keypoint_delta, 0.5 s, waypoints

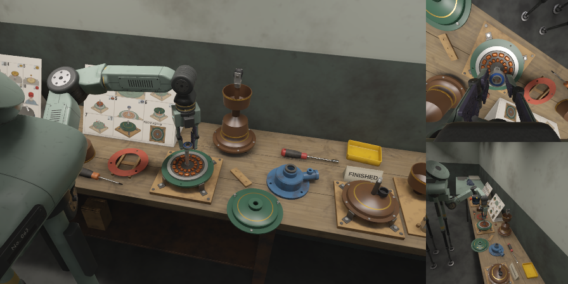R -82 746 868, 0 100 0, -95 0 -30, 33. Base. Camera 934, 0 65 76, 100 -1 0

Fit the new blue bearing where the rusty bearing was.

R494533518469499490532499510 B500500500
